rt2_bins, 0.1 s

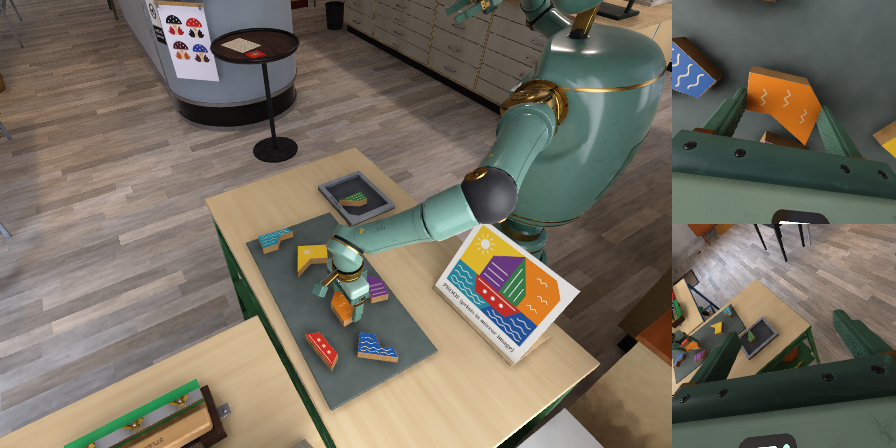R 417 -129 479, 65 57 -50, 61 -79 -12, 110. L 237 649 48, 1 0 -100, 93 -37 1, 81. Base. Camera -83 1096 849, 44 -56 -70, -79 -61 -1

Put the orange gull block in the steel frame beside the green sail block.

0 128 128 128 128 128 128 0 131 123 137 128 128 135 84 128 128 128
